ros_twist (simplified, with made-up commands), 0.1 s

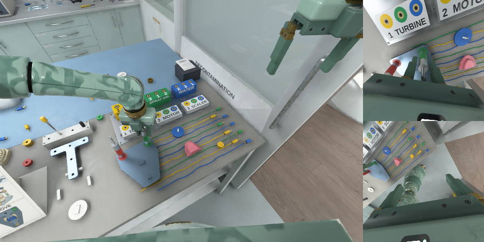R 387 -276 406, 0 0 -100, 0 -100 0, 110. L 451 115 100, 0 -2 -100, -14 -99 2, 32. Base. Head -4 51. Camera 107 -5 592, 62 -4 -78, -6 -100 0

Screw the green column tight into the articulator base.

right_twist: {linear: {x: 0.000, y: 0.000, z: 0.000}, angular: {x: 0.00, y: 0.00, z: 0.00}}
right_gripper: {position: 0.110}
left_twist: {linear: {x: 0.006, y: 0.000, z: -0.003}, angular: {x: 0.00, y: 0.00, z: 2.12}}
left_gripper: {position: 0.032}
cmd_vel: {linear: {x: 0.000, y: 0.000}, angular: {z: 0.00}}
head: {pan: 0.00, tilt: 0.00}
